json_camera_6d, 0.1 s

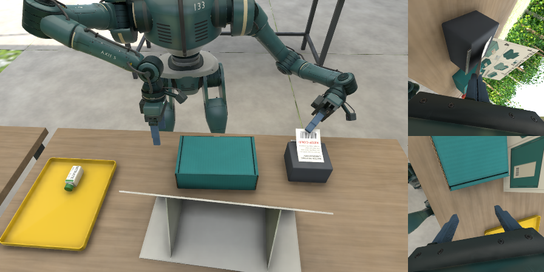R -141 -10 840, 2 83 56, -5 56 -82, 82. L 342 -22 864, -66 74 -16, -6 -26 -96, 0. Base. Camera 731, -3 -69 -72
{"right": {"position": [-0.141, -0.010, 0.840], "rotation": [0.999, 0.010, -0.049, -0.046, 0.564, -0.824], "gripper": 0.082}, "left": {"position": [0.342, -0.022, 0.864], "rotation": [0.750, 0.625, -0.215, -0.060, -0.260, -0.964], "gripper": 0.000}, "base": [0.000, 0.000, 0.000]}

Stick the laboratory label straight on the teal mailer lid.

{"right": {"position": [-0.141, -0.010, 0.840], "rotation": [0.999, 0.010, -0.049, -0.046, 0.564, -0.824], "gripper": 0.082}, "left": {"position": [0.342, -0.039, 0.837], "rotation": [0.750, 0.625, -0.217, -0.060, -0.262, -0.963], "gripper": 0.000}, "base": [0.000, 0.000, 0.000]}
